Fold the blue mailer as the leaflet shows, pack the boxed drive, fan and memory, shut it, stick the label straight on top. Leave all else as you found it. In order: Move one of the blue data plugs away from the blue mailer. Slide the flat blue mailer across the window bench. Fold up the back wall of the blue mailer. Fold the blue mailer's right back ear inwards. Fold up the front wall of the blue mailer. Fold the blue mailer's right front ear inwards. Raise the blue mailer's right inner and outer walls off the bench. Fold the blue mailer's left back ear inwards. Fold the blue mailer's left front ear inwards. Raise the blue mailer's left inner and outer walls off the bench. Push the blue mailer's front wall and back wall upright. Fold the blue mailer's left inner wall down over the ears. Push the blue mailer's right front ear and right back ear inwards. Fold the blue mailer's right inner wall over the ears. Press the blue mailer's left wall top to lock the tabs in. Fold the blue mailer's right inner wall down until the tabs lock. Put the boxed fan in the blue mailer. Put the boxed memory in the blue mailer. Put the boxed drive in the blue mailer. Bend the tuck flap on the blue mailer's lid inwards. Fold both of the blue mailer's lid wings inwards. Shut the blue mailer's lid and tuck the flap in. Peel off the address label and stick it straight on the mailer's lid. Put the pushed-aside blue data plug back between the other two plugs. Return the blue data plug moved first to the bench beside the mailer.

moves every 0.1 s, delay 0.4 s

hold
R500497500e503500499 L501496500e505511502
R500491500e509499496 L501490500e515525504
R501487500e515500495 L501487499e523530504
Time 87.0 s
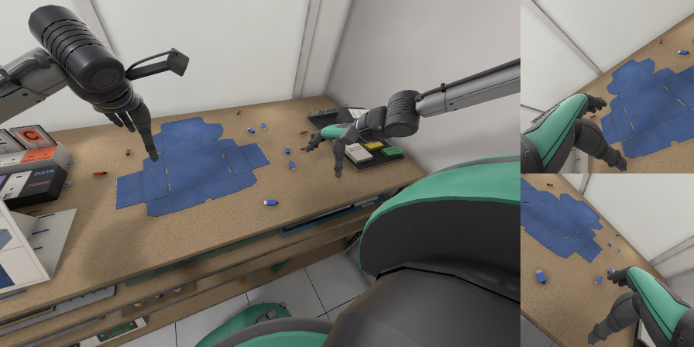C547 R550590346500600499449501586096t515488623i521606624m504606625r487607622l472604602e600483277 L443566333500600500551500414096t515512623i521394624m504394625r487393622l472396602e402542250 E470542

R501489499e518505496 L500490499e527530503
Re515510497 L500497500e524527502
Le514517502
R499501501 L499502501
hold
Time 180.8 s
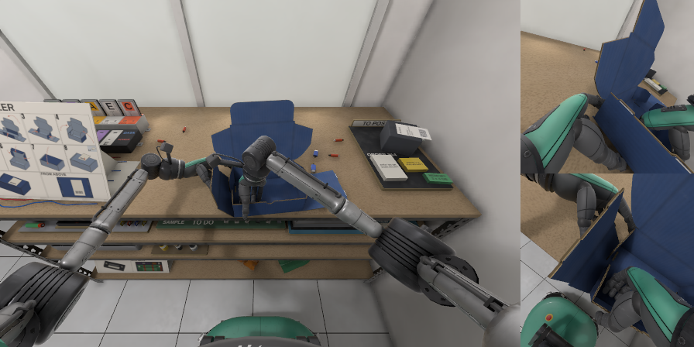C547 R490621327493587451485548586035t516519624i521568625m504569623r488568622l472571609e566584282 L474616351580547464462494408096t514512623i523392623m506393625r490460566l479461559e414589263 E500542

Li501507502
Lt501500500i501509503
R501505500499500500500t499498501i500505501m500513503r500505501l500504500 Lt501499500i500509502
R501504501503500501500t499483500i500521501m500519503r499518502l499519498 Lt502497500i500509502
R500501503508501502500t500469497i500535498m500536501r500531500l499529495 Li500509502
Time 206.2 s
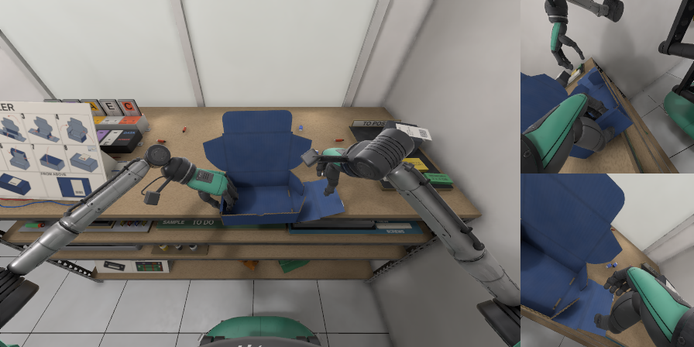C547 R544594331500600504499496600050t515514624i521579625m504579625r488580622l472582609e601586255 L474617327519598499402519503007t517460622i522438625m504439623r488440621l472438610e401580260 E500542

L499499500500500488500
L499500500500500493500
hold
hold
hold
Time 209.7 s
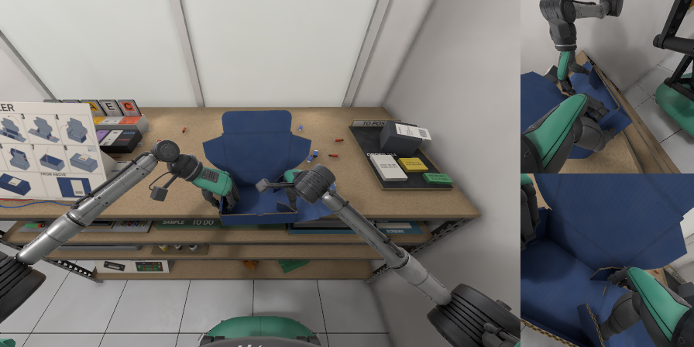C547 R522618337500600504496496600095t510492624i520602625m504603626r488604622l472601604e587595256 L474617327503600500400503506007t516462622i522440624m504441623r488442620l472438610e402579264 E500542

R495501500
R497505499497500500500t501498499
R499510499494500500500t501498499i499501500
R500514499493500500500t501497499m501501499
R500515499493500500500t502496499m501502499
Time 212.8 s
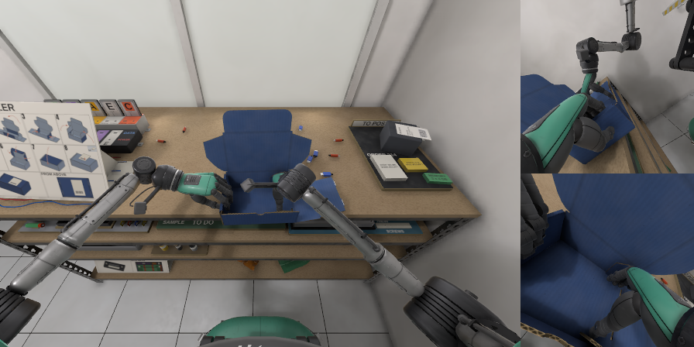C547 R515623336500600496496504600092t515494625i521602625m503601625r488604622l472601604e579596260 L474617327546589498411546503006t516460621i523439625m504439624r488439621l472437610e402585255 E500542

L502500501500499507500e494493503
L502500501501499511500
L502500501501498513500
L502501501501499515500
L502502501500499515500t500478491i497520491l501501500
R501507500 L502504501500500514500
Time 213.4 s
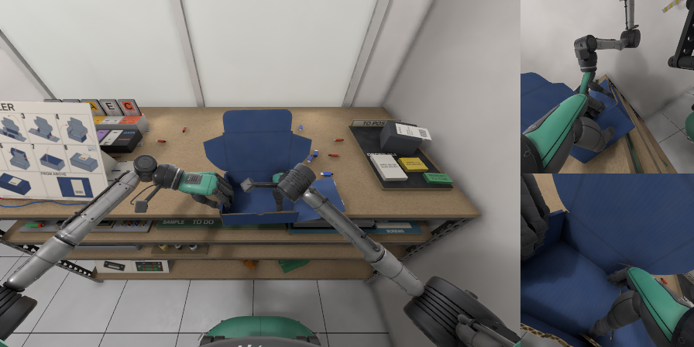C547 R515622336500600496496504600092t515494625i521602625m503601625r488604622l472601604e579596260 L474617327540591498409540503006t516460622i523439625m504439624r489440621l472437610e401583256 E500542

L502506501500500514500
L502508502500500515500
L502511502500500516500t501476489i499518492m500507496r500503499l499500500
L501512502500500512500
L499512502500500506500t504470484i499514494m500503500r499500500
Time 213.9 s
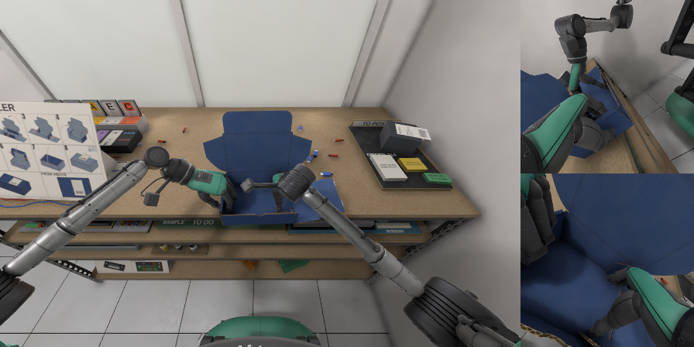C547 R515623336500600496496504600092t515494625i521602625m504602625r488604622l472601604e579596260 L474617327515599500401515502006t516461622i521440624m505441623r489441620l473440609e400579261 E500542

hold
L498511502499500501500
hold
hold
L500508501t501485494i500508498m500502500
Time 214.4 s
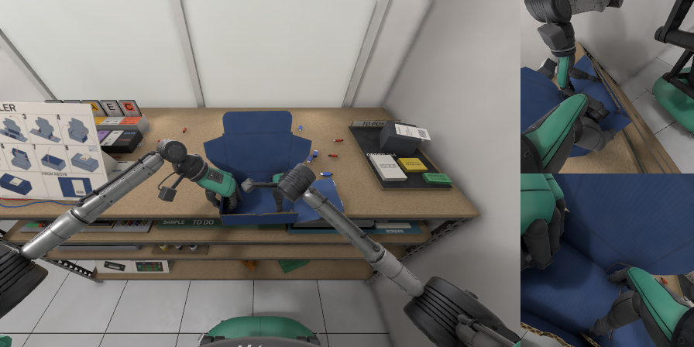C546 R515623337500600496496504600092t515495625i521602625m504603625r488604622l472601604e579596261 L474618328494600501400494502006t516463623i521442623m504442621r488443620l473440609e402578267 E500542

L501506501t499500500i500501500m500501500r500501500
L501505502499500502500t500501500i500499500m500499500r500499500l500499500
L501505503499500503500i500498500m500498500r500498500l500498500
L501506504500499506500i500499500
L502507506500498510500
L502508507500498512500
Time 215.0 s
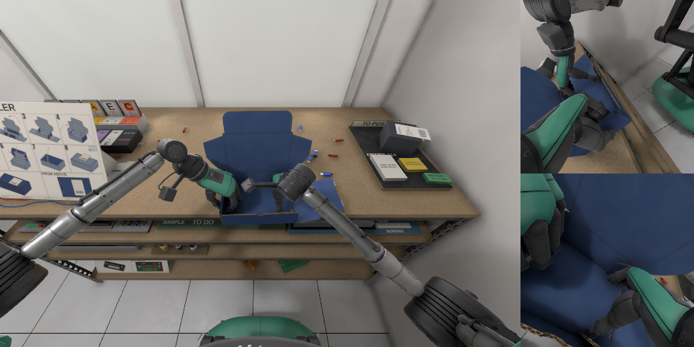C547 R515623336500600496496504600092t515495625i521602625m504602625r488604622l472601604e579596260 L475618328493600501400493502009t516464623i521440624m504441623r488442620l473440609e402577267 E500542

L502507506500499511500
L501505504
L501502502500500502500
Li499502499m500501499
Lt500497498
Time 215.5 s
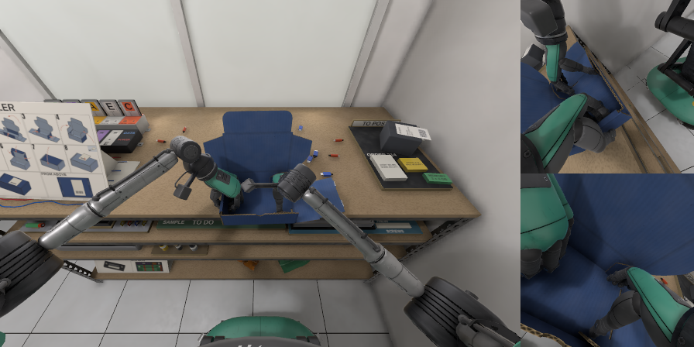C547 R515623336500600496496504600092t515494625i521602625m504602625r488604622l472601604e579596260 L475621330478597500403478499012t516465623i521438624m504438623r488440620l473438609e406577271 E500542

hold
Lt499502501i500495502m500495503r500497502l500497500
L500501502t499498501i500497502m500496503r500499502l500498500
L500502502t500492498i500501500m500499501
Lt499504501i500501500m500501500r500498500l500497500
Lt499507501
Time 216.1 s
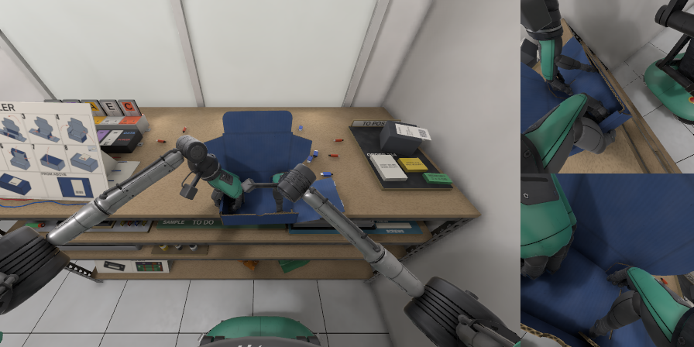C547 R515623336500600496496504600092t515494625i521602625m504602625r488604622l472601604e579596260 L475622330474597500403474499012t516466622i520438623m504438622r488439620l473438609e408577273 E500542

Lt499508502i501499501m500500501l500498500
Lt500503501r500499500
Lt500495500i500505500m500504500r500505500l500505500
Lt500493500i500506500m500505500
Lt500494500i500506500m500505500r500506500l500505500
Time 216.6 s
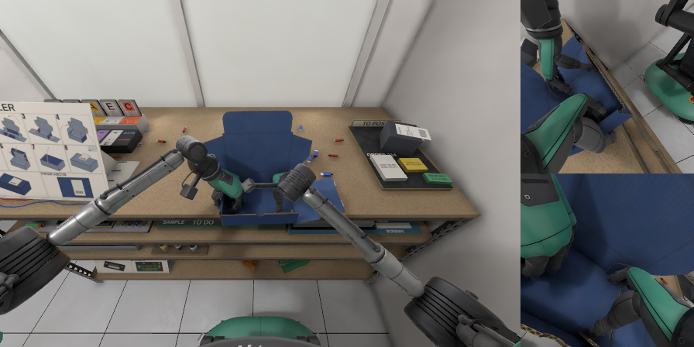C547 R515623336500600496496504600092t515494625i521602625m504602625r488604622l472601604e579596260 L475622330474597500403474499019t515470624i521436625m504436625r488436622l473433609e408577273 E500542

L499500501t500495500i500500499m500499500r500506500l500505500
Lt501493498i499506498m500502499l500506500
Lt502479491i499513495m500506497r500504498
Lt504467484i499520493m500511496r501507497
Lt505465481i499521491m500511495r501508497
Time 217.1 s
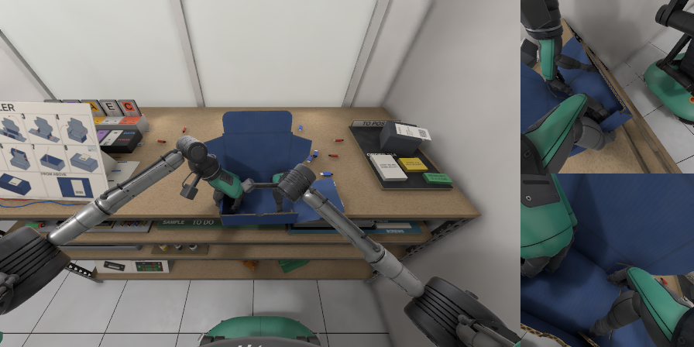C547 R515623336500600496496504600092t515494625i521602625m504602625r488604622l472601604e579596260 L475622330474597500403474499013t515466625i521439626m504439626r487441622l473439609e408577273 E500542

Lr501507497
hold
Lt504467483
hold
hold
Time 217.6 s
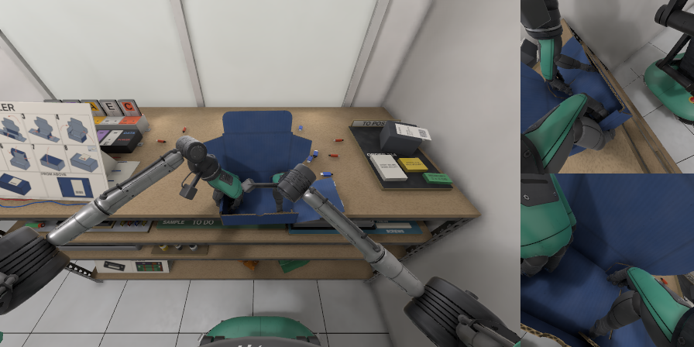C547 R515623336500600496496504600092t515494625i521602625m504602625r488604622l472601604e579596260 L475622330474597500403474500007t515463624i521441625m503441625r487443622l473444609e408577272 E500542

L499500501
L499500501500500499500
L498500501500500495500
L498499501500499490500
L497499501500499486500
L496499501500500484500
L496499501500499484500
L497499501500499485500t504469484i500520491r501508497l500503499
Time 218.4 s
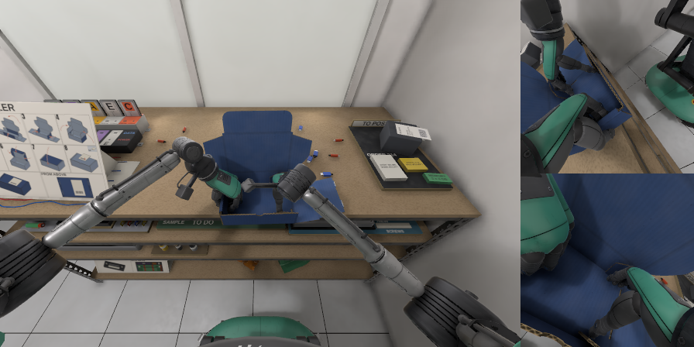C547 R515623336500600496496504600092t515494625i521602625m504602625r488604622l472601604e579596260 L474622330480598500402480500006t515462623i520441625m503441625r487443622l473444609e407577271 E500542

L497499502500499485500
L497498502500499486500
L498499501500500488500
L498499501500500492500
L499499501t503470485m501509496r501509496l501506498
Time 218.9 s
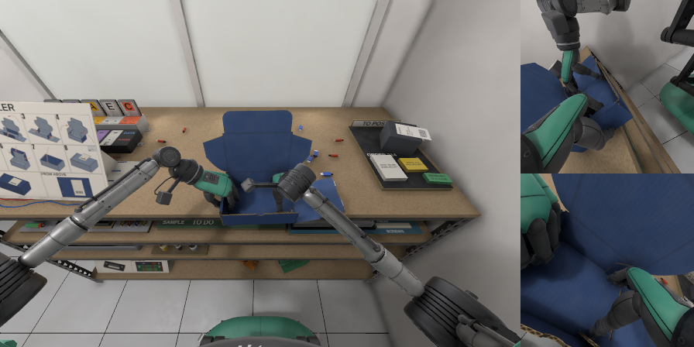C547 R515623336500600496496504600093t515494625i521602625m504602625r488604622l472601604e579596260 L474622330508600500400508500005t515461623i523441625m503441625r487442622l473442610e402580264 E500542

hold
hold
L501500501500499505500
L502501501500498510500
L503502501500498514500
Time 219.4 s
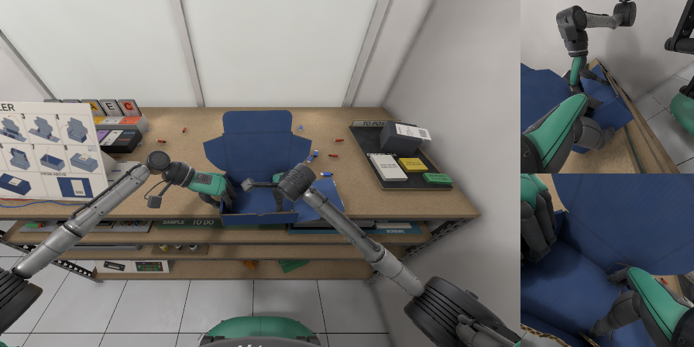C547 R515623336500600496496504600093t515494625i521602625m504601625r488604622l472601604e579596260 L474622330522598500402522500004t515460623i525442625m504442625r487443622l473441610e401582260 E500542

L504503501500499516500
L503505501500499517500
L503507501500499517500
L502508501500500515500
L501508501499500510500i495518492m501506498l501501500
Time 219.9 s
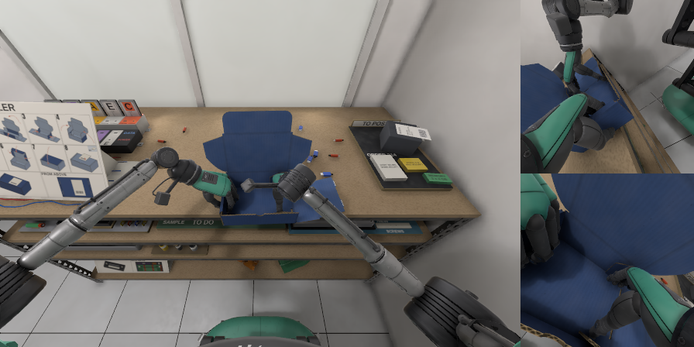C547 R515623336500600496496504600092t515494625i521602625m504602625r488604622l472601604e579596260 L474622330505600500400505499004t516461623i525443625m504443624r487443621l473443609e402580263 E500542

L498505501499500499500m501505498r501505498l499499500
L497502500499500490500
L497502500500500490500t503467483
L498502501
hold
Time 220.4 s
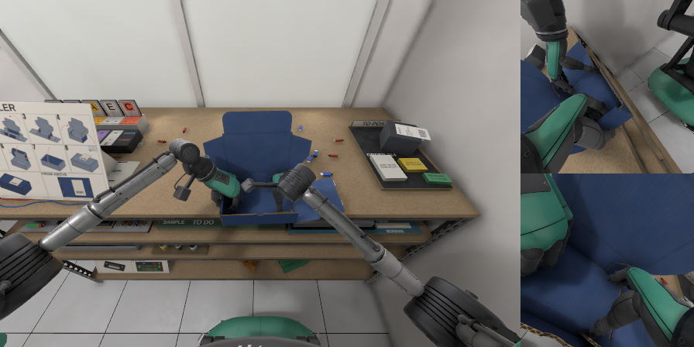C546 R515623336500600496496504600092t515495625i521602625m504602625r488604622l472601604e579596260 L475622331482598500402482499004t516463624i525444624m504444623r487445621l474447608e406578270 E500542

hold
R501496499501499500500t500505501i500492501m500494501r500495500l500498501 Lt503468484i494519491r501506497l501501500
R501484499505499500500t500518503i499485502m500490501
R500469500505500500500t501532502i499480501m500487500 Li493520491m500505498l501501500
R500462500502500500500t501530500i500486499 L499502499499500500500t502467483i490521489l501501500
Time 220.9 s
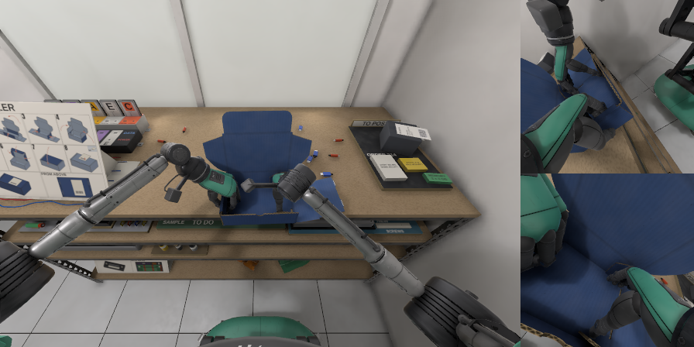C547 R515623336500600496496504600092t515495625i521602625m504602625r488604622l472601604e579596260 L474622330493600501400493499004t516462623i525444624m505443624r487444621l473445608e404579267 E500542

R499459500t501516499i500494498m500497500 Li494519490
R500462500t500500498i500504499m500502500 Li500516493l499500500
R504472499500498500500t499496497i501492498m500482500r499478501l501475503e502493512 Li498517493
R509483497501495500500t499491498i501496499m500486500r500479501l500480503 L500502499i498518492
R521491494502489500500t499487499i500502499m500495500r500488499l500492501
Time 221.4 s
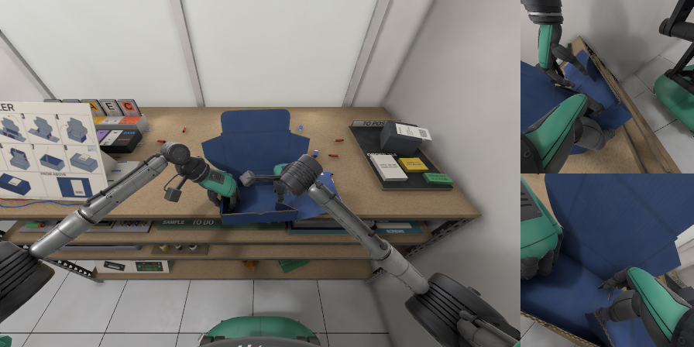C547 R516610336500600503495497600041t516527627i520578628m504588626r488599622l472598606e580595261 L474622330493600500400493499004t515462623i521444625m504444624r488445620l474446609e404578267 E500542

R531494491504484501500t500484499i500513499m500510499r500505499l500510500
R536495488505482502500t500483500i500516500m500515500r500513499l500515498 Li495520490
R537496488505481502500t500482500i500517500m500517500r500516499l500514496 Li494521490
R537497488504481502500t500487500i500512500m500513500r500512499l500510496 L500502499500500500500i496519491
R536497489504482502500 Li501516494
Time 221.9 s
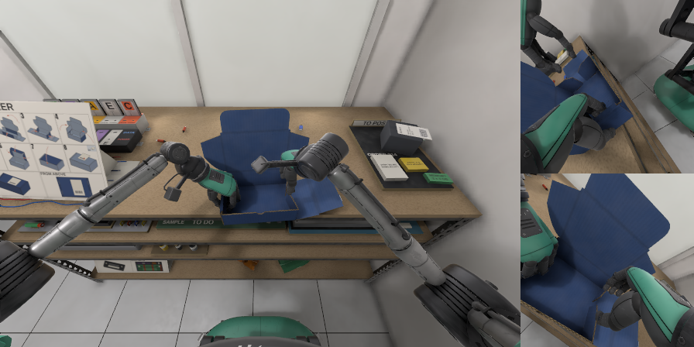C547 R522598334500600505484495599046t515517625i521578626m504578626r487580622l472581609e584592263 L474622330493600500400493499004t517462623i526444625m505444624r488445620l473446609e404578267 E500542

R529498491504485502500 Li503515494
R522498493503489502500t500499500
R519499494502490501500 L500502499t503469484i501518492r501504498
R518498495501491501500
R512499497501494501500
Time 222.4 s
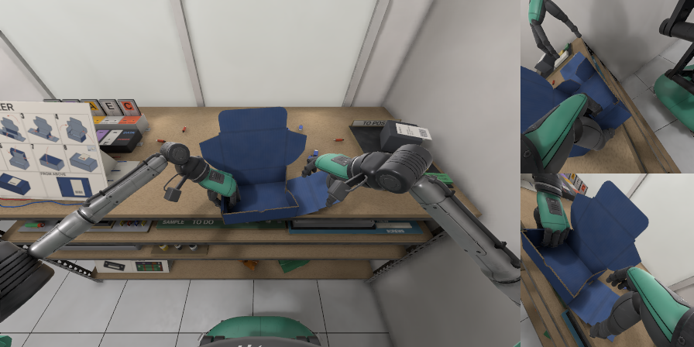C547 R540596328494599513452486587087t515496624i521598626m504598626r487598621l472599605e608584245 L474622330493600500400493499004t515461623i518443625m504443624r488446620l473446609e404578267 E500542

R505500499
hold
R500500500
R499500500499499500500
R496500501498494499500
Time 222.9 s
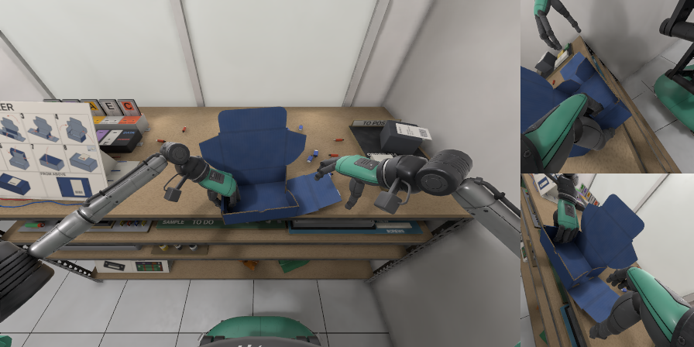C547 R548596325489598515440482578088t515495624i521598626m504599626r487599621l472599605e617575235 L474622330493600500400493499004t516461623i519443625m505443624r488446620l473446609e403578267 E500542

R491500503497489498500
R488500506497485497500
R486500507497483496500
R485500507497482496500
R484501507496481496500
R484501507496481495500
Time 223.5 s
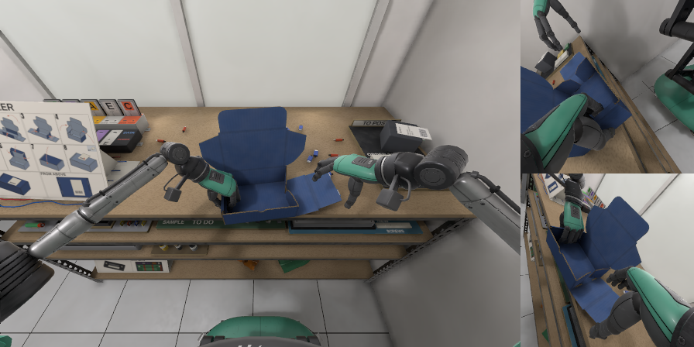C547 R547596326490599511433485573088t515495624i521598626m504599626r487599621l472599605e617574239 L474622330493600500400493499004t516461623i519443625m505443624r488446620l473446609e403578267 E500542

R484501508497481495500
R485502509498481495500
R486503510498482494500 Lt501469484r500503499
R486504510499482494500
R485505511499481494500
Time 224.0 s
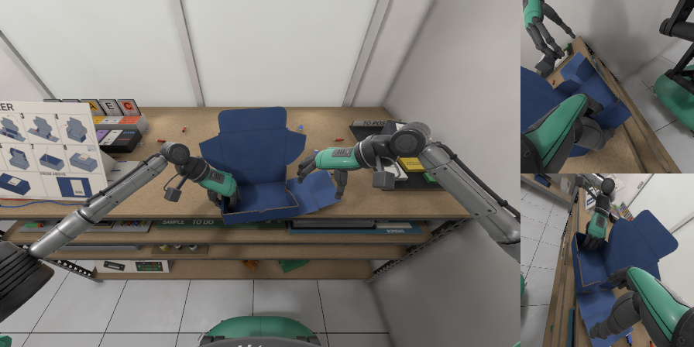C547 R539597329496600502412496547088t515495624i521598626m504599626r487599621l472599605e611576255 L474622330493600500400493499004t516461623i519443625m505443624r488446620l473446609e403578267 E500542

R486508511499481494500
R488511510500483494500
R492518507500487494500
R497525505500491495500
R499527503500494497500
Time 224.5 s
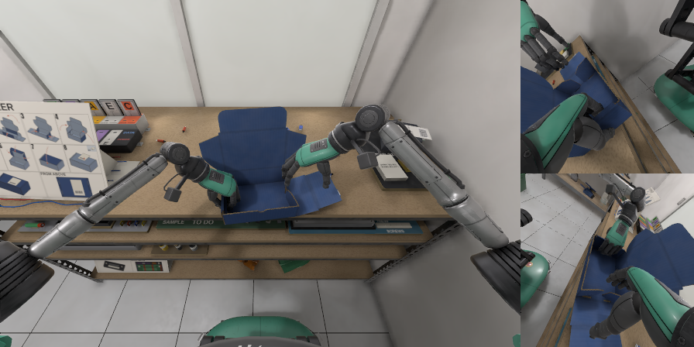C547 R532599334507600499401507514088t515495624i521598626m504599626r487599621l472599605e600576271 L474622330493600500400493499004t515461623i519442625m505443624r488445620l473446609e404578267 E500542

R501524502501496499500
R508514502
R515505502
R519500502
R519498502
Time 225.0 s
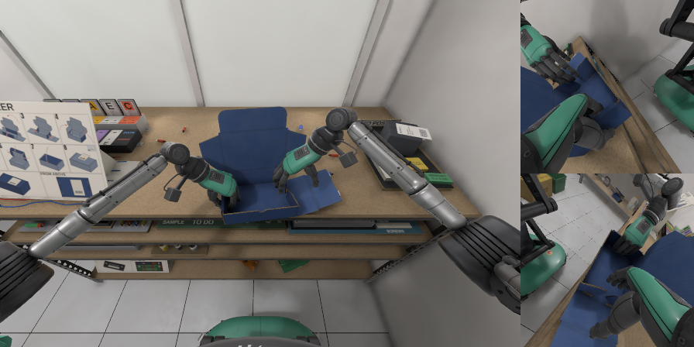C547 R529609338517599501402517492088t515495624i521598626m504599626r487599621l472599605e592576278 L474622330493600500400493498004t515461623i519442625m505443624r488445620l473446609e404578266 E500542

R512485500499502503500
R505472497499504506500
R504473494500507509500 L500502500
R510483491500510510500 L501502501500502500500
R524493486500513511500 L501502505500505500500t500470485i501519492
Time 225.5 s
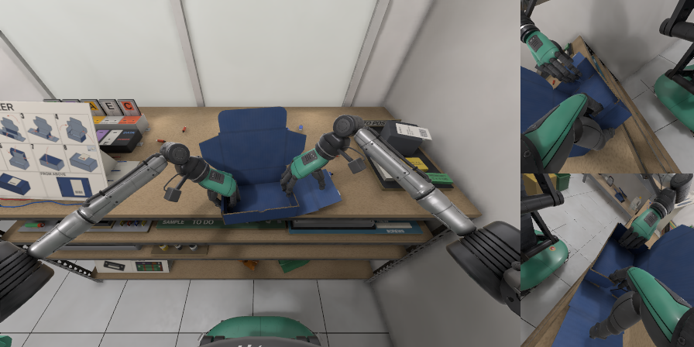C547 R536612339517599502402517490088t515495624i521598626m504599626r487599621l472599605e595576275 L474622330493600500400493498004t515461623i519442625m505443624r488445620l473446609e403578267 E500542

R538500482500515511500 L502502508500508500500
R550503480501516511500 L503502510499509500500
R555502480502517510500 L503502509499509501500
R557501482502517508500 L502502508500508500500
R557500484502516507500 L502502506500507500500
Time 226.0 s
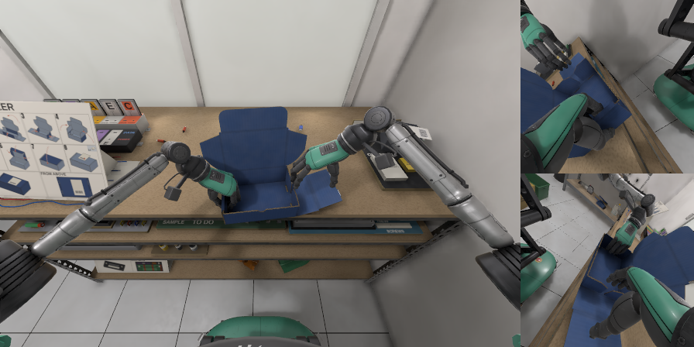C547 R541602335501600501400501505088t515495624i521598626m504599626r487599621l472599605e604575267 L474622331493600501400493502004t516461623i521442625m505443624r488446620l473446609e405578268 E500542

R556499485502516507500
R553499487503515507500
R536501492502510504500
R515502496 Lt498468484i494519491
R503501500
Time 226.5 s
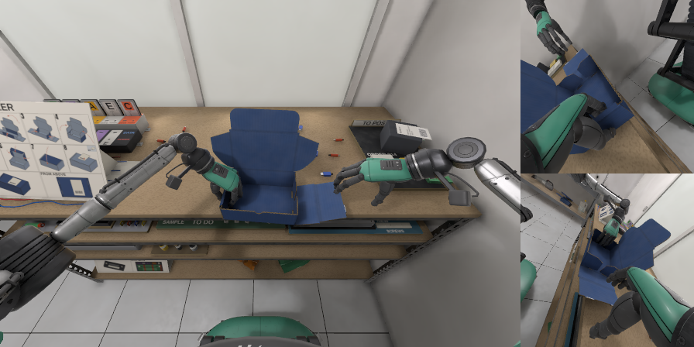C547 R569603325484599507408483534088t515495624i521598626m504599626r487599621l472599605e622567237 L475622336493600501401493516004t517462623i526444625m505444624r488445620l473446609e409578273 E500542

R500501500499500500500
R500500500
Li491519490l501501500
R500501500t500503500i500498500m500498500r500496500l499504498 Lt498475489i491518491m500503499
R499504499501499502500t500508500i500493500m500492500r500490500l499500500 Lt499491497i497505498m500501499r500501500l500501500
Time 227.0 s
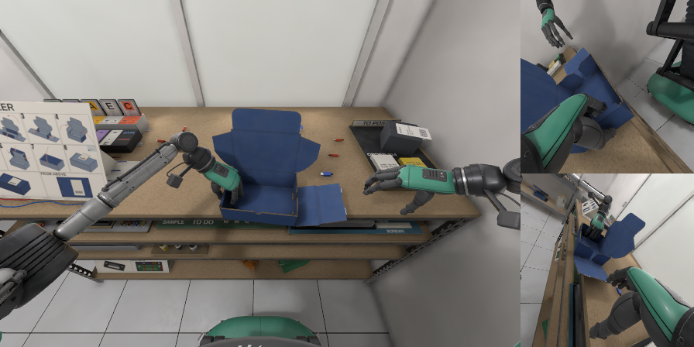C547 R584602322479597513415475546088t515495624i521598626m504599626r487599621l472599605e622567225 L476622336493600501402493516004t517463624i528444625m505444624r488445620l473446609e410577274 E500542

R498506497503499505500t500512500i500489500m500489500r500487500l500496502 Lt501500500i501499500m500499500r500499500l500499500
R497508495504498507500t500511500i500490500m500488500r500487500 L500501500t500501500i500498500m500498500l500498500
R497509494504498508500t500511500i500490500m500488500r500488500 L500500500i501498500m500498500r500498500l500498500
R497509494505498509500t500511500i500490500m500489500r500495500l500496502 Lt500501499i501498500m500497500r500497500l500497500
R496510494505497510500t500503500i500499500m500499500r500498500l500491503 L500499499t499505500i499494501m500494501r500494500l499491500
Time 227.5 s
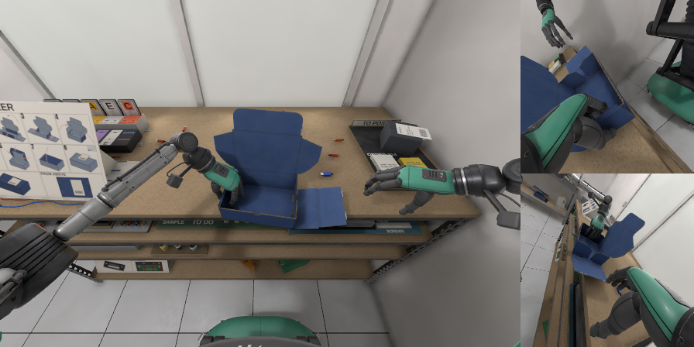C547 R583603322477597513415474546081t515499625i521595626m504596626r487594621l472601604e622568225 L476622336493600502402493516005t517464624i529445624m505444624r488445621l473446609e410577274 E500542

R496511494505497510500t501515498i500492499m500496499r500498500l500487502 L501499499500498500500t499512500i496487501m500488501r500490500l499486500
R495511494505497510500t500501500i500496500m500497500l501500500 L502499498500496501500t498516500i495485500m500485501r500484501l499487501
R495511495504497509500t500507499i500494499m500495499l500501500 L502498497500494502500t499517500i495483500m500482500r500482501l499484501
R494512496504497509500t499496500i500501500m500499500l500492500 L503498496500492502500t499514500i497486500m500485500r500487501l500486500e494498496
R494512497504497508500t500497500i500501500 L503497495501490502500i497491500m500492500r500490500l502490499
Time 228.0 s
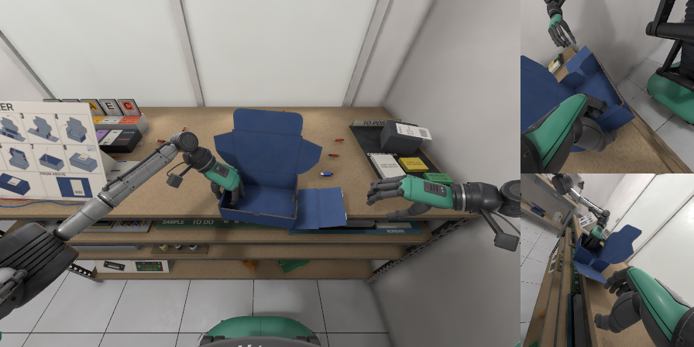C547 R581607319462591519419458540049t515515625i521580626m504579626r487579621l472592608e616576220 L476622336493600501402493517013t517467624i529440625m505439624r488440621l473441609e410577274 E500542

R493512498503497507500 L503497493501489502500t500504500l501494499
R492513500502497506500 L503497492500490502500l500496500
R490515501501497504500 L503498493499491502500
R487516502501497503500 L502498494500493502500
R484516503501497502500 L502500495500495502500
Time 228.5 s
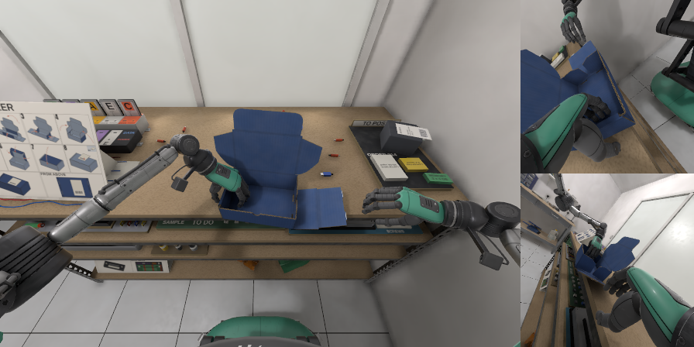C547 R578613317446581523425441531042t515519624i521576625m504576625r487577621l472580609e610584220 L477621334490599501401490504058t515489624i522417625m504416625r488418622l472417609e408577272 E500542

R484511503 L501504497
R485504502 L500509499500499500500
R487498502500500500500 L500512500
R488495502e502499500 L500512500
R489487503500498499500 L499511500m499499500
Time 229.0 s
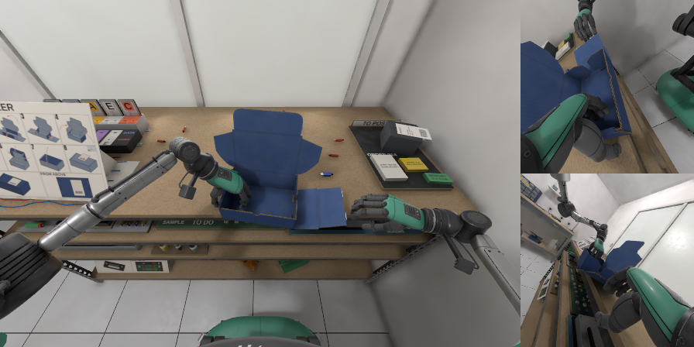C547 R572621318439576522429435525043t515518624i521576625m504576625r487577621l472578609e605589224 L478620331486599499402486489060t515491624i521416625m504416625r488415622l472413609e406578270 E500542

R489479504499497498500 Li500497500
R488477506499498497500 Li500496501m499497501
R486479506499498497500 Li500495501
R482482506499497497500 Li499494501m500496501
R479484507499497497500 Li499493501m500496501
